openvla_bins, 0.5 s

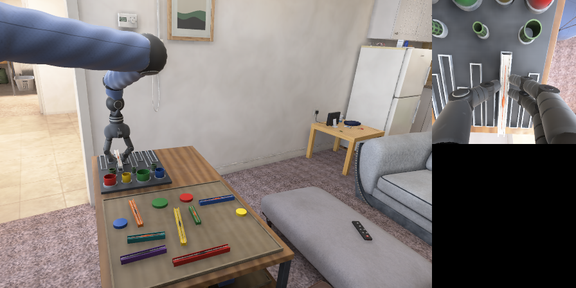R -454 70 1334, -5 94 35, -92 10 -39, 14, tips 0 -18 176, 15 19 178, -15 19 178. Base. Camera 616, 5 -93 -35

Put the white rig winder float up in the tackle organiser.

128 136 130 128 128 128 1 128 128 128 128 128 128 128 128 128 128 128 128
